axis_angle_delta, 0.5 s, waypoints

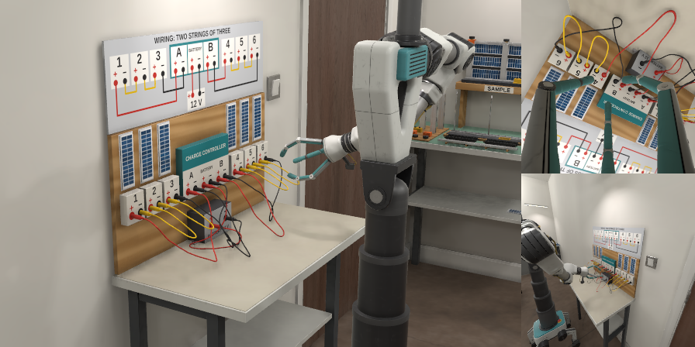R 454 -353 1023, 91 1 -42, -1 100 0, 62, tips 0 -38 200, 32 19 200, -33 19 199. Base. Camera -625 1631 1631, 49 -83 -27, -86 -51 0

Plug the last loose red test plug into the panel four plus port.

position: -0.4 -0.1 0.6; rotation: 0.46 0.88 -0.14 0.1; gripper: 6.3; thumb: 0.0 0.0 0.0; index: 0.0 0.0 0.0; middle: -0.1 0.0 0.0
